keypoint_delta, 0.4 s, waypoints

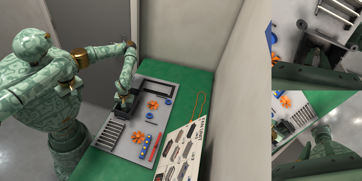R -289 625 547, 1 100 0, -68 1 -73, 40. L -74 876 709, 0 100 0, -98 0 20, 21. Camera 918, 0 71 71, 100 1 0

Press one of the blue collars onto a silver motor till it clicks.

R500500500 L500498500487500502512500497
